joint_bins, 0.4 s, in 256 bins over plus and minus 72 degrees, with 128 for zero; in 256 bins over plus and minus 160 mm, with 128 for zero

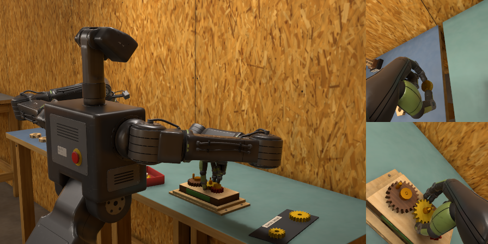R joints 82 34 -92 123 -138 80 -99, 443 -50 918, 4 1 -100, 98 21 4, 55, tips 15 11 124, 23 82 126, 6 81 126, -10 42 57, -22 41 52. L joints 130 91 -117 117 69 -75 46, 425 450 1022, 0 -1 -100, -94 -34 1, 10, tips 18 -29 106, 18 -64 108, 7 -45 63, -10 -43 56, -22 -42 51. Torso joints 400. Base. Camera -696 -1158 1453, 66 72 -20, 74 -67 0

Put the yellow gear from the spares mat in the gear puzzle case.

129 128 128 129 129 129 128 171 128 127 128 128 127 128 128 127 128 128 127 131 129 126 131 128 128 128 128 128 128 128 0 128 128 128 128 128 128 128 128 128 128 128 128 128 128 128 128 128 128 128
